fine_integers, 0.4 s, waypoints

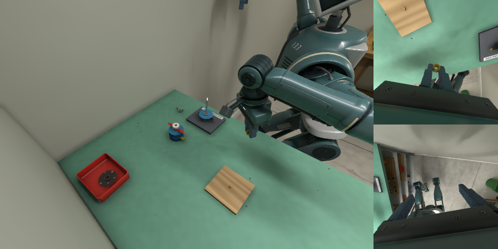R 373 -185 336, 0 0 -100, 0 -100 0, 110. L 206 420 114, -15 -10 -98, 57 -82 -1, 17. Base. Camera 231 841 521, 30 -65 -70, -92 -39 -3
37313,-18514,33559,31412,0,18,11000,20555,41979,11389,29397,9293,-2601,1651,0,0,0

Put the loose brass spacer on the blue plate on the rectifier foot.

37323,-18505,33580,31419,2,14,11000,25263,39484,13949,31303,3942,1607,33,3,-14,-1
